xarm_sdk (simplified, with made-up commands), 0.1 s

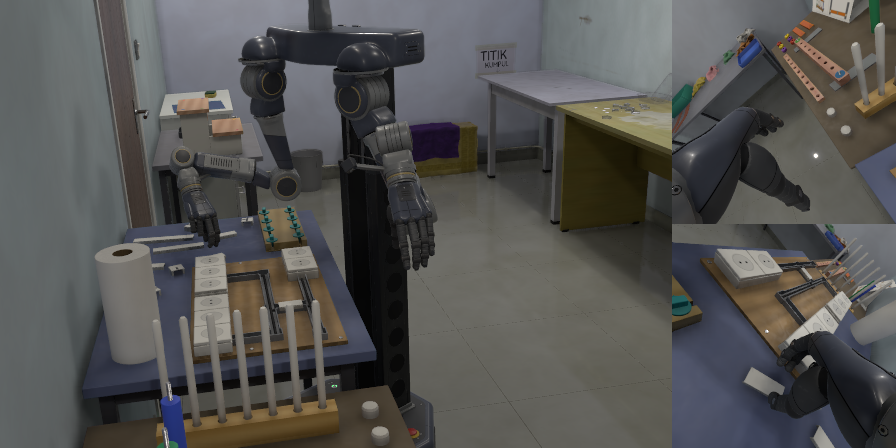R 299 -216 61, 0 0 -100, 16 99 0, 37, tips 15 21 125, 23 73 126, 6 73 125, -10 41 66, -21 40 59. L 268 538 215, 0 0 -100, -50 -87 0, 96, tips 15 12 123, 21 -106 124, 4 -106 125, -13 -107 122, -28 -104 102. Base. Camera 1233 1578 772, -58 -75 -33, -78 62 -6
right.set_servo_cartesian([299.2, -216.5, 61.2, 180.0, -0.2, 171.0])
right.set_gripper_position(331)
right.move_thumb(14.9, 20.7, 124.6)
right.move_index(23.4, 73.3, 125.8)
right.move_middle(6.1, 72.9, 125.2)
right.move_ring(-9.7, 40.5, 65.9)
right.move_little(-21.0, 39.6, 59.2)
left.set_servo_cartesian([267.8, 538.0, 215.4, -179.8, 0.1, -29.7])
left.set_gripper_position(850)
left.move_thumb(15.1, 12.1, 123.1)
left.move_index(21.1, -105.7, 124.2)
left.move_middle(4.0, -106.2, 125.3)
left.move_ring(-12.5, -106.9, 121.5)
left.move_little(-28.1, -104.4, 102.2)
base.move(0.0, 0.0, 0.0)

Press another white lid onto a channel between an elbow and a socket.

right.set_servo_cartesian([299.2, -216.2, 59.9, 180.0, -0.2, 171.1])
right.set_gripper_position(329)
right.move_thumb(15.1, 21.4, 124.6)
right.move_index(23.4, 73.5, 125.8)
right.move_middle(6.1, 73.4, 125.7)
right.move_ring(-9.7, 40.6, 66.0)
right.move_little(-20.8, 39.5, 59.1)
left.set_servo_cartesian([267.9, 538.2, 215.2, -179.8, 0.0, -29.7])
base.move(0.1, 0.0, 0.0)
